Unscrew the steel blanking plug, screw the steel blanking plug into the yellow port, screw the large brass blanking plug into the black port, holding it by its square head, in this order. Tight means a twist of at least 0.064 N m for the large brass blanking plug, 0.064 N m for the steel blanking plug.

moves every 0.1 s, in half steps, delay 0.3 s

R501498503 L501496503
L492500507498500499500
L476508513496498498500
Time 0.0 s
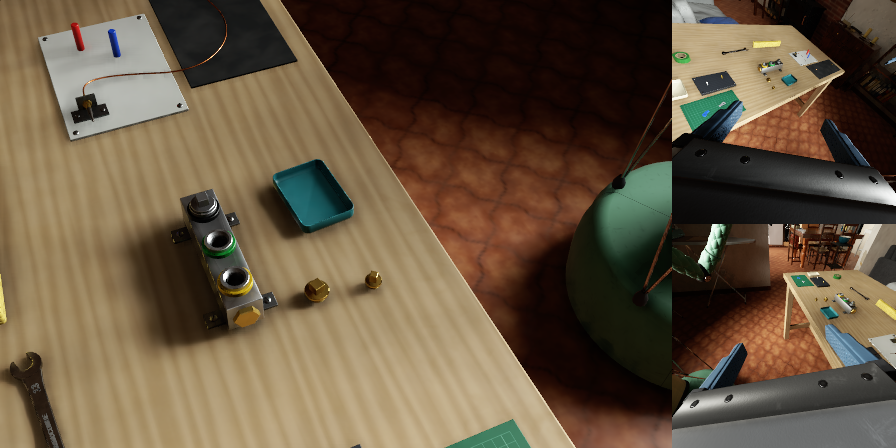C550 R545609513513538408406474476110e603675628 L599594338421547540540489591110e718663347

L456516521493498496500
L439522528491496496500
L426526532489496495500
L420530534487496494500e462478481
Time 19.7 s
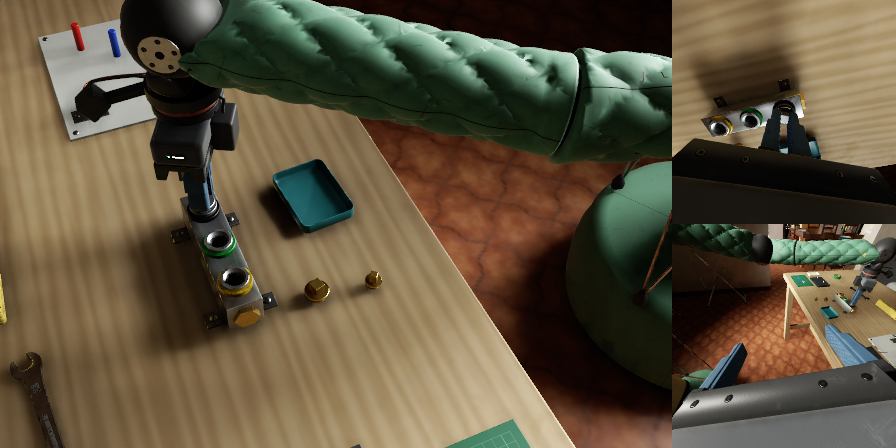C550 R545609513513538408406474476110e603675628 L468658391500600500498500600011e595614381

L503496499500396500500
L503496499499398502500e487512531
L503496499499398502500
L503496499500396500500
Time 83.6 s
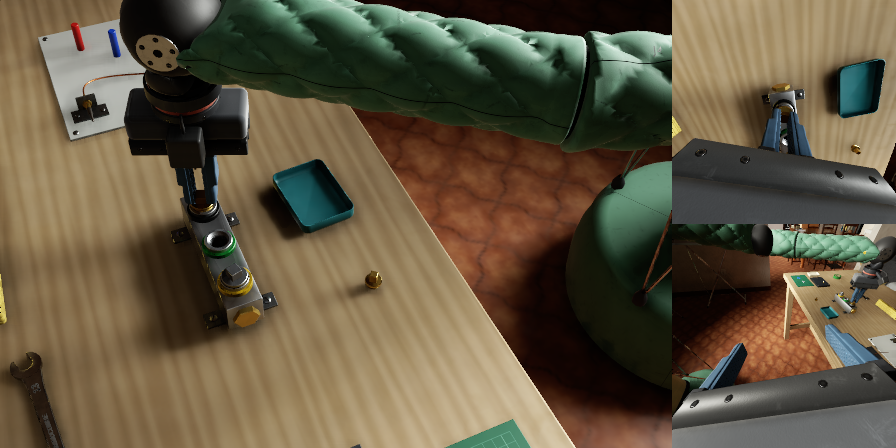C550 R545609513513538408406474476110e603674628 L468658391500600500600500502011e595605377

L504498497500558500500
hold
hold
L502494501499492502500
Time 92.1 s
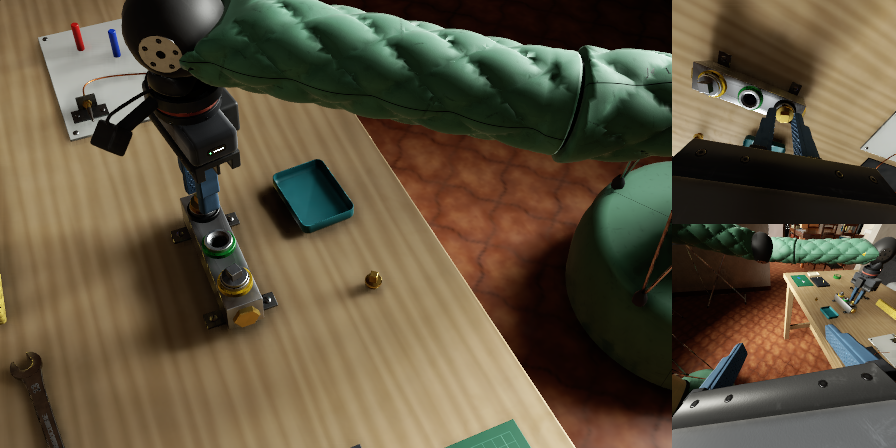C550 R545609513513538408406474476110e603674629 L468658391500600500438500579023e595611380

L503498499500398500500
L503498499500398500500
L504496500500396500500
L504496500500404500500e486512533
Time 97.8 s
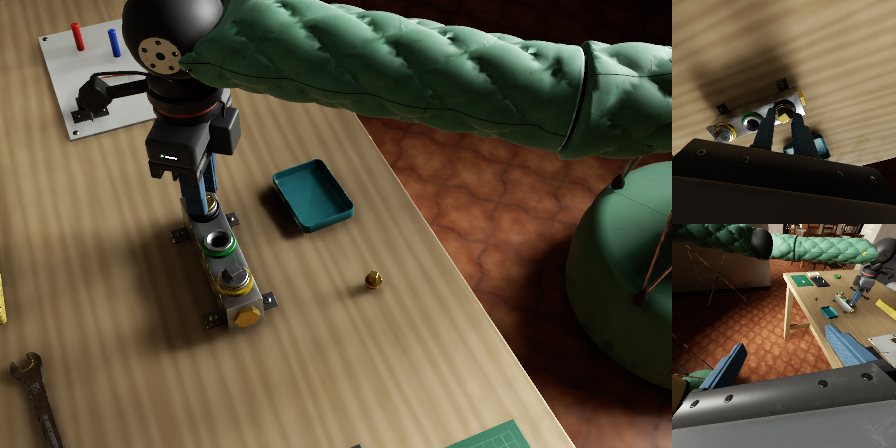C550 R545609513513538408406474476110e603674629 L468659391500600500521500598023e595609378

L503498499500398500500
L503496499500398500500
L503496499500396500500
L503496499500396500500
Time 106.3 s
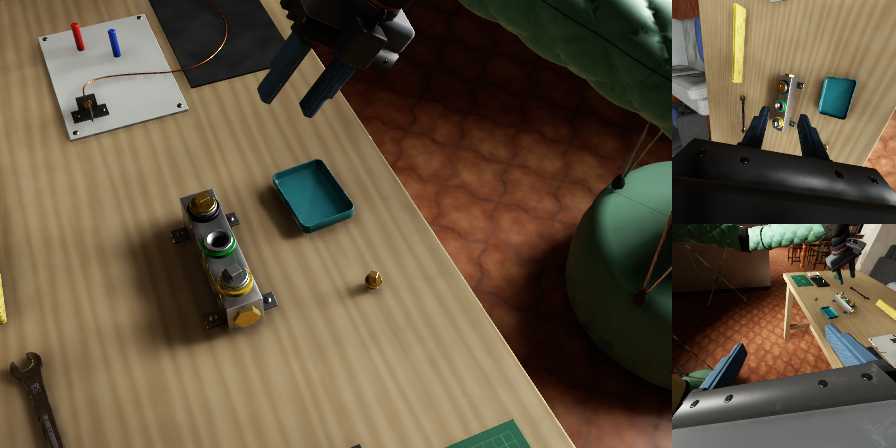C550 R545609513513538408406474476110e603674628 L490630397444582486578557526040e629612344

hold
hold
hold
hold
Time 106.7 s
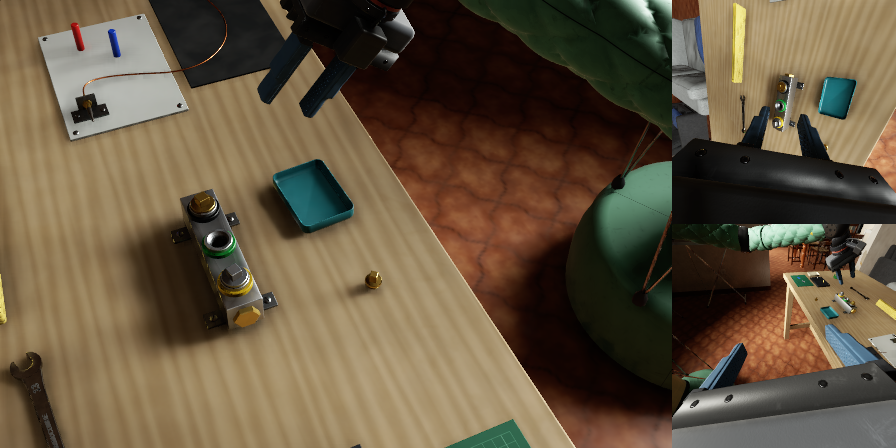C550 R545609513513538408406474476110e603674628 L490630397444582486578557526040e629612344

hold
hold
hold
hold
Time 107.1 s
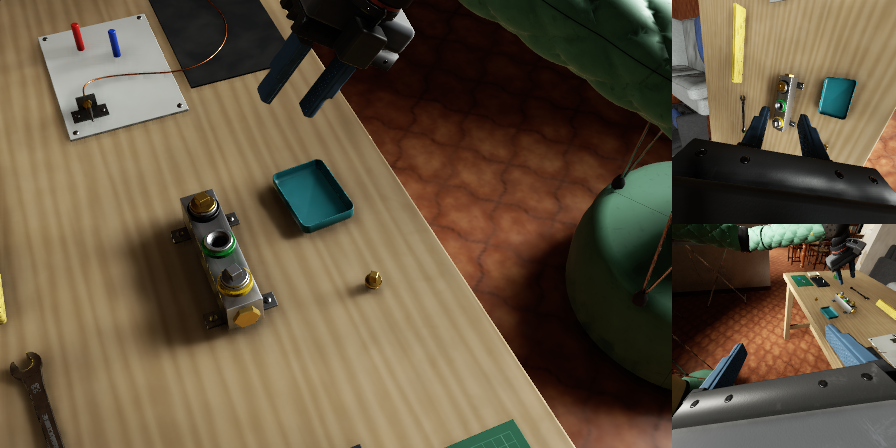C550 R545609513513538408406474476110e603674628 L490630397444582486578557526040e629612344

done
